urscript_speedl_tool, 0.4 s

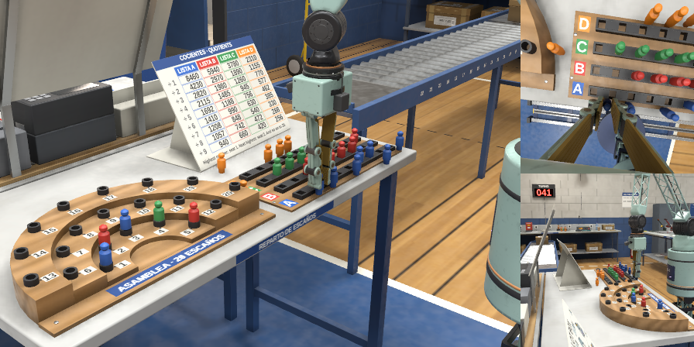R 137 594 1402, 0 100 0, 64 0 76, 21. Base. Camera 1487, 0 39 92, 100 0 0

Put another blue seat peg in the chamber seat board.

speedl(in_tool([0.000, -0.002, -0.043, 0.00, 0.00, 0.00]), a=5)
rq_move(234)
set_base([0.000, 0.000, 0.000])
